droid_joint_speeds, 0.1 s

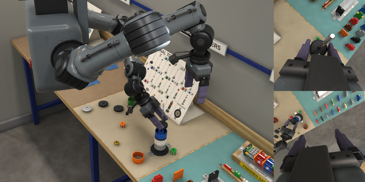R joints -34 137 45 112 -75 34 147, 446 -295 488, 0 0 -100, 0 -100 0, 94. L joints 69 22 -111 109 -22 -53 108, 433 -61 169, 55 -40 -73, -59 -81 0, 55. Torso joints 578. Base. Camera -47 -1212 1160, 24 80 -55, 96 -27 3

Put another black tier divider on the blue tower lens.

[0.00, 0.00, 0.00, 0.00, 0.00, 0.00, 0.00, 0.00, -0.06, -0.08, -0.21, -0.20, 0.36, 0.07, -0.18, 0.47, -0.002, 0.000, 0.000, 0.00]
